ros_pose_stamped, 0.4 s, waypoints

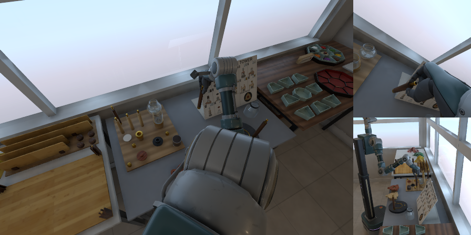R 248 -630 279, 0 0 -100, 68 -73 0, 7, tips 15 31 124, 15 60 125, 7 45 63, -10 43 56, -22 42 50. Base. Head -61 53. Camera 86 -71 804, 29 -53 -80, -88 -48 0
pose: {position: {x: 0.2482, y: -0.6295, z: 0.2790}, orientation: {x: 0.930, y: 0.367, z: -0.001, w: 0.000}}
gripper: {position: 0.0066}
thumb: {thumb_x: 0.0151, thumb_y: 0.0312, thumb_z: 0.1244}
index: {index_x: 0.0155, index_y: 0.0604, index_z: 0.1253}
middle: {middle_x: 0.0069, middle_y: 0.0451, middle_z: 0.0629}
ring: {ring_x: -0.0104, ring_y: 0.0432, ring_z: 0.0556}
little: {little_x: -0.0221, little_y: 0.0422, little_z: 0.0505}
base: {forward: 0.0000, left: 0.0000, turn_left: 0.000}
head: {pan: -1.070, tilt: 0.921}

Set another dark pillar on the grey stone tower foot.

pose: {position: {x: 0.1096, y: -0.6766, z: 0.2556}, orientation: {x: 0.931, y: 0.366, z: -0.003, w: 0.000}}
gripper: {position: 0.0000}
thumb: {thumb_x: 0.0168, thumb_y: 0.0455, thumb_z: 0.1194}
index: {index_x: 0.0174, index_y: 0.0470, index_z: 0.1206}
middle: {middle_x: 0.0068, middle_y: 0.0446, middle_z: 0.0631}
ring: {ring_x: -0.0102, ring_y: 0.0426, ring_z: 0.0559}
little: {little_x: -0.0215, little_y: 0.0417, little_z: 0.0508}
base: {forward: -0.0001, left: -0.0001, turn_left: 0.000}
head: {pan: -1.069, tilt: 0.921}
